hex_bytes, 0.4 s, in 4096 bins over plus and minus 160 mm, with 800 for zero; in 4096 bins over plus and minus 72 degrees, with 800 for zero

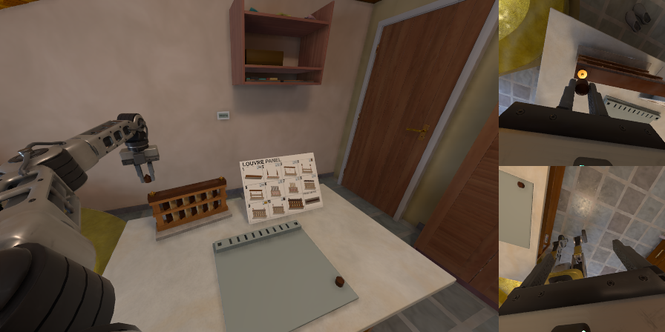R 347 172 -13, 0 100 0, 78 0 -63, 110. L -389 311 557, 0 100 0, 90 0 44, 23. Base. Head 39 25. Camera 583, 0 42 91, 100 0 0

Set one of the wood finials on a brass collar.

8008008008008008000007F781091F800800800D4C800800800800800
